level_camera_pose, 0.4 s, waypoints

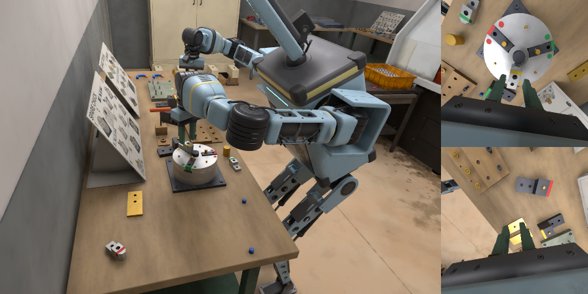R -102 479 1322, 0 100 0, -100 0 2, 22. L -80 529 891, 0 100 0, -69 0 -73, 36. Base. Camera 661, 4 53 85, 100 -8 0
R474620580500600500400500502022 L480632473500600500431500427036 B500500500

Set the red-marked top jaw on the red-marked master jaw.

R474620580499600500400499503022 L480628473501600500431500427036 B501500500
